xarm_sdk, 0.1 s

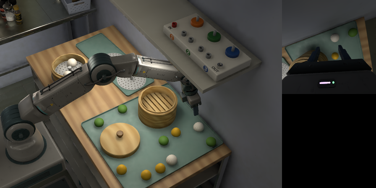R 760 -197 134, 21 -4 -98, -25 -97 -2, 62. Base. Camera -54 -1014 1442, 37 56 -74, 85 -53 2
arm.set_servo_cartesian([759.5, -196.6, 133.8, -179.1, -12.5, -14.4])
arm.set_gripper_position(481)
base.move(0.0, 0.0, 0.0)

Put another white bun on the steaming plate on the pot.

arm.set_servo_cartesian([776.7, -227.3, 91.6, -179.2, -13.0, -17.4])
